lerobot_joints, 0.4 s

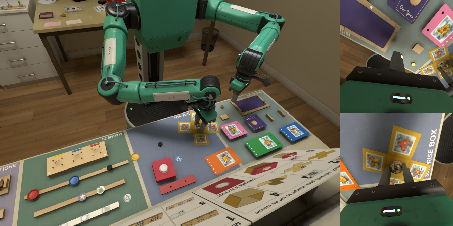R joints 68 25 -65 86 69 -103 147, 645 -118 16, -1 0 -100, -100 4 1, 32. L joints 90 27 -90 91 -91 89 -98, 620 88 63, 0 0 -100, 30 -95 0, 0. Torso joints 521. Base. Camera 995 -496 624, -57 36 -74, 49 87 5
{"right_j1.pos": 68.2, "right_j2.pos": 24.9, "right_j3.pos": -65.2, "right_j4.pos": 86.4, "right_j5.pos": 68.8, "right_j6.pos": -103.2, "right_j7.pos": 147.2, "right_grip.pos": 29, "left_j1.pos": 89.6, "left_j2.pos": 26.7, "left_j3.pos": -90.4, "left_j4.pos": 90.8, "left_j5.pos": -90.6, "left_j6.pos": 89.4, "left_j7.pos": -98.4, "left_grip.pos": 0, "t1.pos": 520.7, "forward.pos": 0.0, "left.pos": 0.0, "turn_left.pos": 0.0}

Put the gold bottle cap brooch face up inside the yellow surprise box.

{"right_j1.pos": 68.1, "right_j2.pos": 24.9, "right_j3.pos": -65.3, "right_j4.pos": 86.4, "right_j5.pos": 68.8, "right_j6.pos": -103.2, "right_j7.pos": 147.3, "right_grip.pos": 42, "left_j1.pos": 89.6, "left_j2.pos": 26.7, "left_j3.pos": -90.4, "left_j4.pos": 90.8, "left_j5.pos": -90.6, "left_j6.pos": 89.4, "left_j7.pos": -98.5, "left_grip.pos": 0, "t1.pos": 520.6, "forward.pos": 0.0, "left.pos": 0.0, "turn_left.pos": 0.0}
